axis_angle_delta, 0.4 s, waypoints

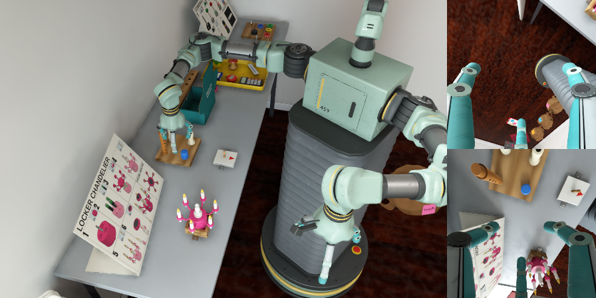R 455 -447 207, 0 0 -100, -29 96 0, 85, tips 0 -51 147, 44 25 147, -44 25 147. L 555 258 402, 0 0 -100, 0 -100 0, 142, tips 0 82 147, 71 -41 147, -71 -41 147. Base. Camera 1043 420 1236, -48 -50 -72, -70 71 -2

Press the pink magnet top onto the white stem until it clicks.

right position: -10.3 -12.8 -1.1; rotation: 0.02 0.02 -1.00 7.1; gripper: 8.6; thumb: 0.0 0.0 0.0; index: 0.0 0.1 0.0; middle: 0.0 0.0 0.0
left position: 0.0 0.0 0.0
base: 0.0 0.0 0.0
